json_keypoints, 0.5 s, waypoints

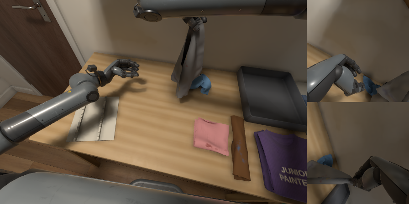R 579 -56 359, 0 -66 -75, 100 6 -5, 0, tips 16 39 124, 24 51 125, 6 50 126, -13 48 121. L 570 152 156, 18 -95 -25, -98 -18 0, 28, tips 17 -24 124, 26 -69 125, 6 -69 125, -15 -69 121. Base. Head 8 55. Camera 122 10 580, 57 8 -82, 14 -99 0
{"right": {"points": [578.7, 23.7, 448.9, 569.1, -56.7, 359.7, 589.1, -55.5, 358.7], "thumb": [16.2, 39.1, 124.2], "index": [23.8, 51.2, 125.2], "middle": [5.6, 50.0, 125.5], "ring": [-12.6, 47.5, 121.3]}, "left": {"points": [549.1, 266.4, 186.8, 546.7, 147.9, 156.4, 594.0, 156.7, 156.3], "thumb": [17.0, -24.3, 123.8], "index": [25.5, -69.0, 124.9], "middle": [5.6, -68.9, 124.7], "ring": [-14.6, -68.9, 120.6]}, "base": [0.0, 0.0, 0.000], "head": [0.139, 0.961]}

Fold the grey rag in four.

{"right": {"points": [556.0, 31.1, 442.9, 547.9, -53.8, 357.9, 566.9, -49.0, 353.7], "thumb": [18.8, 55.0, 118.8], "index": [22.8, 42.2, 121.7], "middle": [5.6, 43.4, 122.2], "ring": [-13.0, 47.4, 121.3]}, "left": {"points": [549.1, 266.7, 186.5, 546.8, 148.2, 156.2, 593.9, 157.0, 156.0], "thumb": [16.9, -24.5, 123.6], "index": [25.6, -69.3, 124.9], "ring": [-15.0, -69.0, 120.5]}}
